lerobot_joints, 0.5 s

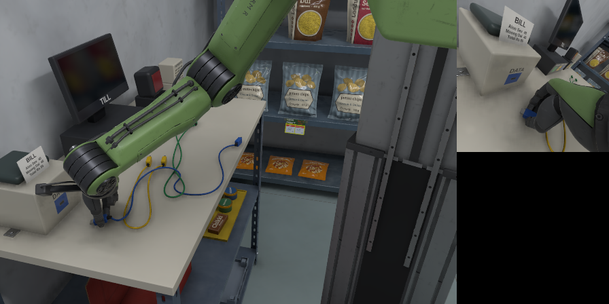R joints -2 33 76 -98 126, 294 -509 17, -1 -7 -100, -66 -75 6, 12, tips 16 34 124, 23 62 125, 5 61 125, -10 40 61. Torso joints 840. Base. Camera 660 91 539, -70 -51 -49, -59 81 0
{"j1.pos": -1.9, "j2.pos": 33.0, "j3.pos": 75.7, "j4.pos": -98.2, "j5.pos": 126.0, "grip.pos": 12, "thumb_x.pos": 15.6, "thumb_y.pos": 34.4, "thumb_z.pos": 124.1, "index_x.pos": 23.3, "index_y.pos": 61.8, "index_z.pos": 125.2, "middle_x.pos": 5.1, "middle_y.pos": 61.0, "middle_z.pos": 124.8, "ring_x.pos": -9.7, "ring_y.pos": 40.4, "ring_z.pos": 60.6, "t1.pos": 839.6, "forward.pos": 0.0, "left.pos": 0.0, "turn_left.pos": 0.0}

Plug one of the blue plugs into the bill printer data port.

{"j1.pos": -1.4, "j2.pos": 33.5, "j3.pos": 76.8, "j4.pos": -101.0, "j5.pos": 128.7, "grip.pos": 1, "thumb_x.pos": 19.1, "thumb_y.pos": 63.2, "thumb_z.pos": 110.9, "index_x.pos": 21.1, "index_y.pos": 45.8, "index_z.pos": 119.1, "middle_x.pos": 4.9, "middle_y.pos": 46.1, "middle_z.pos": 117.8, "ring_x.pos": -9.7, "ring_y.pos": 41.5, "ring_z.pos": 56.7, "t1.pos": 839.6, "forward.pos": 0.0, "left.pos": 0.0, "turn_left.pos": 0.0}
